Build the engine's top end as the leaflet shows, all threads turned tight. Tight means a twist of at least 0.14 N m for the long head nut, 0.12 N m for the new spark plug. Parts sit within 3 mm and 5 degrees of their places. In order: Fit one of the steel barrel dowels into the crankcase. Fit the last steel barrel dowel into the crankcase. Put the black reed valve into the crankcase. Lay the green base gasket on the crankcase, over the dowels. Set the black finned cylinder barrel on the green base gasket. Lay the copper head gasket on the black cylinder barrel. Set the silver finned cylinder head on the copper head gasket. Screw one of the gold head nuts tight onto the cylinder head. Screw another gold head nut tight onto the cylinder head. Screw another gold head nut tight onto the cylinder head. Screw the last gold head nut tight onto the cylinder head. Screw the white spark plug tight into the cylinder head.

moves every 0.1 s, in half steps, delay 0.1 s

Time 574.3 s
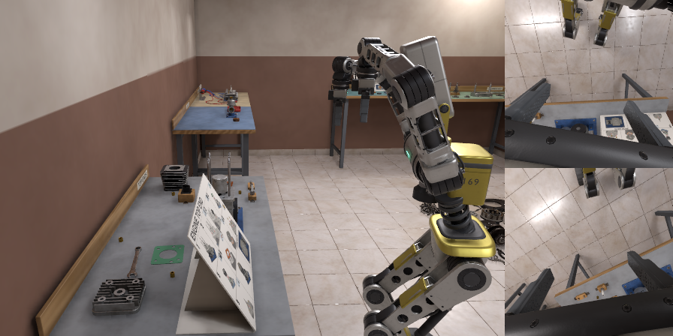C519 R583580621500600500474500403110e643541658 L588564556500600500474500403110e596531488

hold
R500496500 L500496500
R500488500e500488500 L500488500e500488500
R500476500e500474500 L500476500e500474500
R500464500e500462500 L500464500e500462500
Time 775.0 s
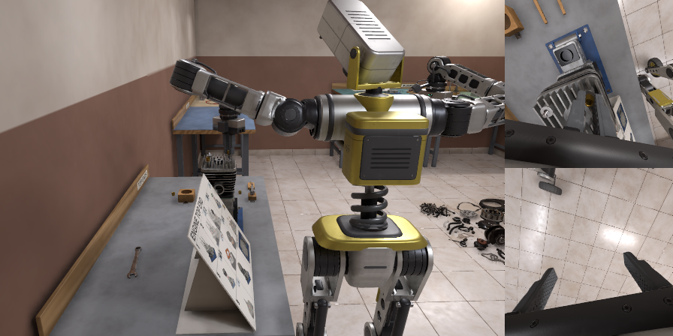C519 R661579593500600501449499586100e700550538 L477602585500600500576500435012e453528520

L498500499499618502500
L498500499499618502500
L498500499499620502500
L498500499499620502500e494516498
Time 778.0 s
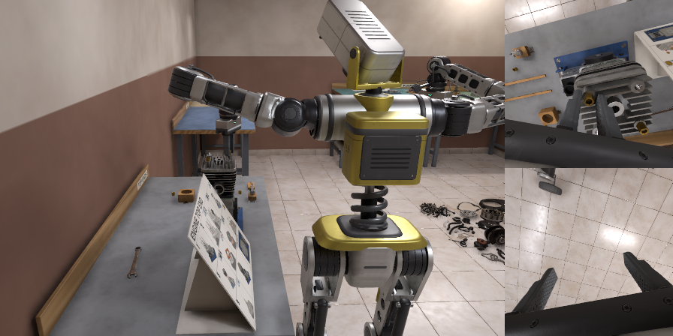C519 R661579593500600501449499586100e700550538 L477602585499600501469500405022e451532519

L500500500500382500500
L500500500501382498500
L500500500500380500500
L500500500500380500500
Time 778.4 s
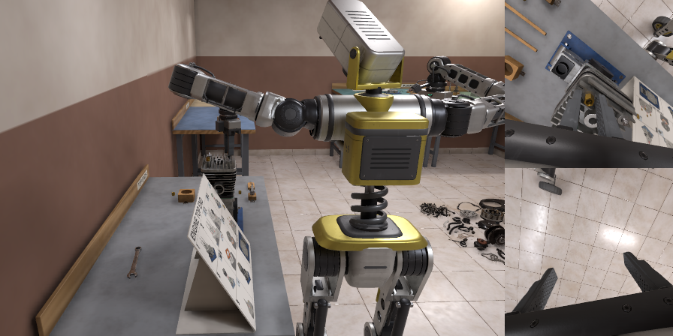C519 R661579593500600501449499586100e700550538 L477602585500600500553500415022e452530519

L500500500500380500500
L500500500500380500500
L500500500502382501500
L500500500502382501500
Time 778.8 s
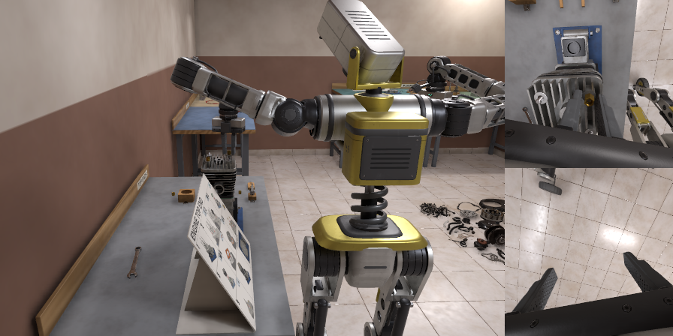C519 R661579593500600501449499586100e700550538 L477602585500600500599500486022e454526520

L500498500501380498500e508482501
L500500500501380498500
L500500500500380500500
L500500500500382500500
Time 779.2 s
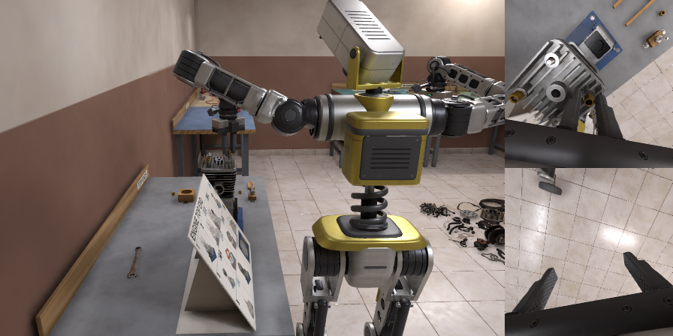C519 R661579593500600501449499586100e700550538 L477602585500600500574500567022e456521521

L500500500500382500500
L500500500500380500500
L500500500500388500500
L500500500500430500500e509486504
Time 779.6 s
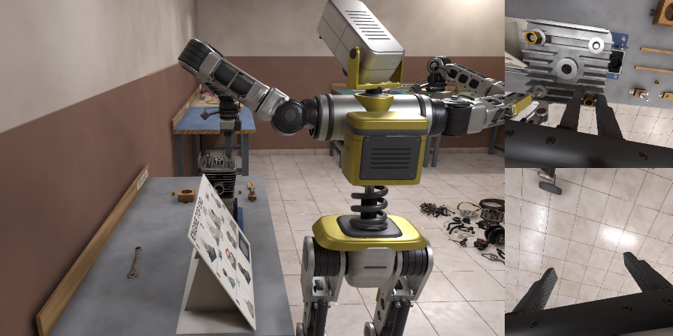C519 R661579593500600501449499586100e700550538 L477602585499600500497500600022e460515523

L500500500500474500478
hold
hold
hold
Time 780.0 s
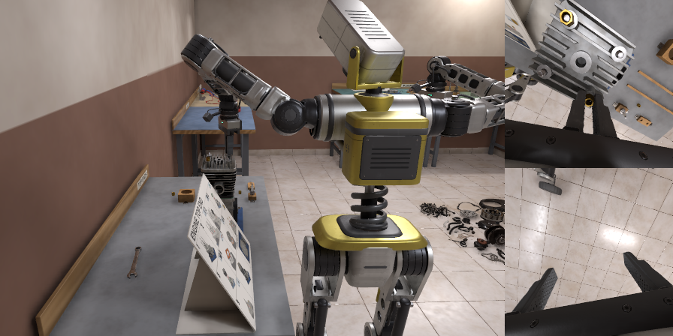C519 R661579593500600501449499586100e700550538 L477602585499600500466500594012e461513524

L500500500500508500500
L500500500500548500500
L500500500500592500500
L500500500500614500500
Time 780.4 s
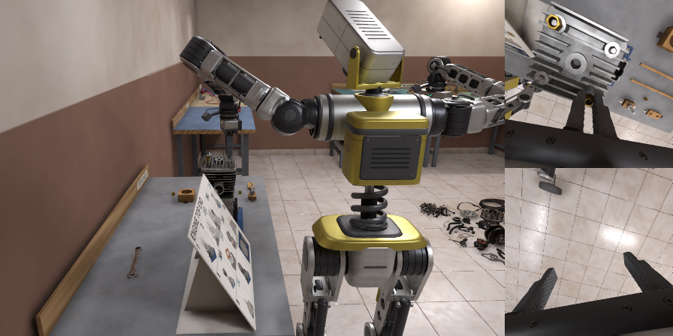C519 R661579593500600501449499586100e700550538 L477602585499600500488500599012e461514523

L500500500500618500500
L500500500500620500500
L500500500500620500500
L500500500500620500500
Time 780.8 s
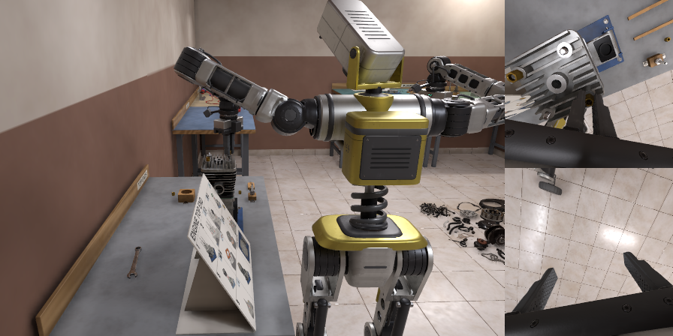C519 R661579593500600501449499586100e700550538 L477602585500600500568500573012e456520521

L500500500500620500500
L500500500499618502500
L500500500499618502500
L500500500499620502500
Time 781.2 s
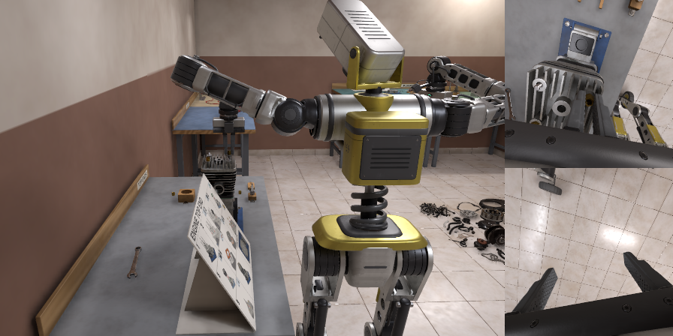C519 R661579593500600501449499586100e700550538 L477602585500600500600500495012e454525520

L500500500500620500500
L500500500500620500500
L498500499499618502500
L498500499499618502500
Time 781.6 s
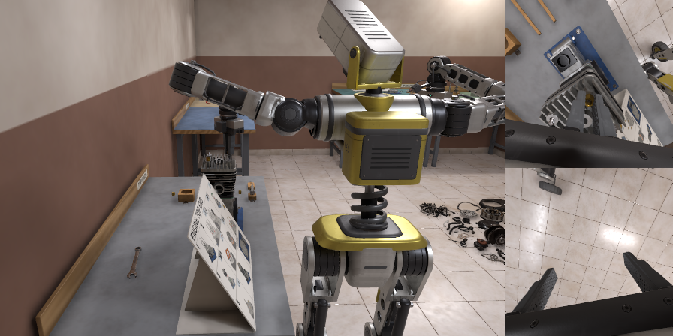C519 R661579593500600501449499586100e700550538 L477602585500600500560500420012e452529520

L500500500499620502500e494518498
L500500500499620502500
L500500500500620500500
L498500499500620500500
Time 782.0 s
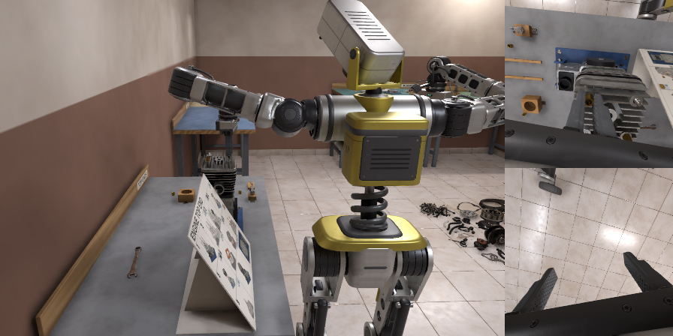C519 R661579593500600501449499586100e700550538 L477602585500600500477500403012e451533519

L498500499499618502500
L500500500499618502500
L499500502499620502500
L499500502500620500500
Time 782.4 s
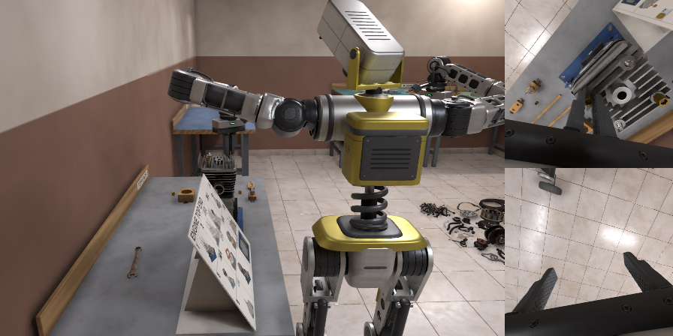C519 R661579593500600501449499586100e700550538 L477602585500600500411500454012e451534519

L500500500500612500500
L500500500499570502500
L500500500500526500500
hold
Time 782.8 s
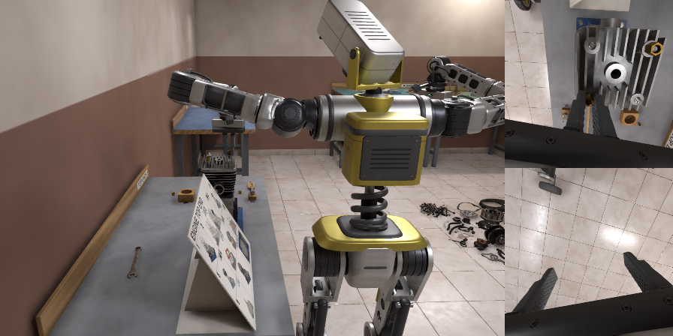C519 R661579593500600501449499586100e700550538 L477602585500600500401500516012e450535519

hold
L500500500500500500510
hold
hold
hold
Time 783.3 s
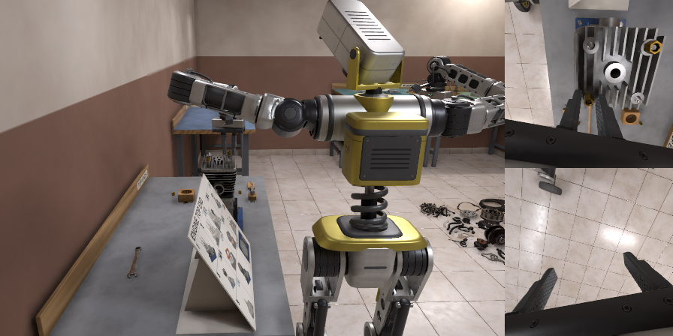C519 R661579593500600501449499586100e700550538 L477602585500600500401500517022e450535519

L500500500500492500500
L500500500500452500500e499502502
L500500500500408500500
L500502500500386500500
